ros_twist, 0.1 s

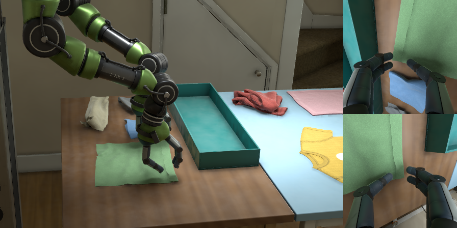R 390 -207 45, 38 0 -92, 92 0 38, 29, tips 0 -24 145, 12 22 146, -12 23 146. L 397 5 45, 38 0 -92, -92 0 -38, 29, tips 0 24 145, 12 -22 146, -12 -22 147. Base. Camera 127 -1543 788, 18 90 -39, 98 -18 4

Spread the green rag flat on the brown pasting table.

right_twist: {linear: {x: -0.130, y: -0.001, z: 0.016}, angular: {x: 0.04, y: 0.28, z: -0.04}}
right_gripper: {position: 0.030}
right_thumb: {thumb_x: 0.000, thumb_y: 0.000, thumb_z: 0.000}
right_index: {index_x: 0.000, index_y: 0.000, index_z: 0.000}
right_middle: {middle_x: 0.000, middle_y: 0.000, middle_z: 0.000}
left_twist: {linear: {x: -0.125, y: 0.004, z: 0.018}, angular: {x: 0.03, y: 0.27, z: -0.04}}
left_gripper: {position: 0.030}
left_thumb: {thumb_x: 0.000, thumb_y: 0.000, thumb_z: 0.000}
left_index: {index_x: 0.000, index_y: 0.000, index_z: 0.000}
left_middle: {middle_x: 0.000, middle_y: 0.000, middle_z: 0.000}
cmd_vel: {linear: {x: 0.000, y: 0.000}, angular: {z: 0.00}}
